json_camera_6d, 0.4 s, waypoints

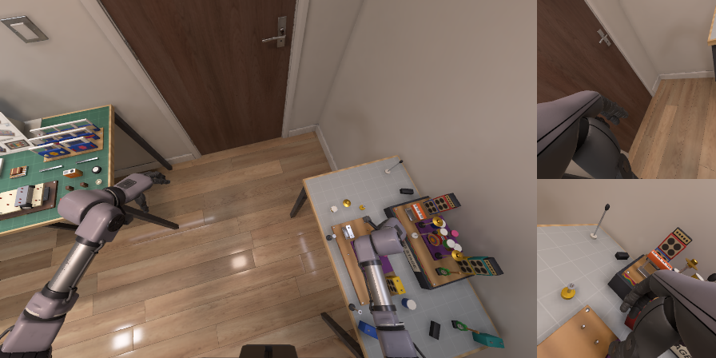R 444 199 814, 0 36 93, 88 -44 17, 41, tips 15 19 125, 23 75 126, 5 75 125, -11 40 66, -27 38 59. L -392 55 705, 0 36 93, -38 86 -34, 96, tips 15 12 123, 26 -105 124, 5 -106 125, -16 -106 122, -40 -102 103. Base. Head 0 69. Camera 1707, 0 -36 -93
{"right": {"position": [0.444, 0.199, 0.814], "rotation": [-0.475, -0.820, 0.319, 0.880, -0.444, 0.167], "gripper": 0.041, "thumb": [0.015, 0.019, 0.125], "index": [0.023, 0.075, 0.126], "middle": [0.005, 0.075, 0.125], "ring": [-0.011, 0.040, 0.066], "little": [-0.027, 0.038, 0.059]}, "left": {"position": [-0.392, 0.055, 0.705], "rotation": [0.927, 0.351, -0.134, -0.376, 0.863, -0.338], "gripper": 0.096, "thumb": [0.015, 0.012, 0.123], "index": [0.026, -0.105, 0.124], "middle": [0.005, -0.106, 0.125], "ring": [-0.016, -0.106, 0.122], "little": [-0.040, -0.102, 0.103]}, "base": [0.000, 0.000, 0.000], "head": [0.002, 1.200]}

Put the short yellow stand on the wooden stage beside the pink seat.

{"right": {"position": [0.424, 0.110, 0.871], "rotation": [-0.572, -0.765, 0.296, 0.820, -0.535, 0.204], "gripper": 0.041, "thumb": [0.015, 0.018, 0.125], "index": [0.023, 0.075, 0.126], "middle": [0.005, 0.075, 0.125], "ring": [-0.012, 0.040, 0.066], "little": [-0.027, 0.038, 0.059]}, "left": {"position": [-0.392, 0.055, 0.705], "rotation": [0.927, 0.351, -0.136, -0.376, 0.863, -0.338], "gripper": 0.096, "thumb": [0.015, 0.012, 0.123], "index": [0.026, -0.105, 0.124], "middle": [0.005, -0.106, 0.125], "ring": [-0.016, -0.106, 0.122], "little": [-0.040, -0.102, 0.103]}, "base": [0.000, 0.000, 0.000], "head": [0.002, 1.200]}
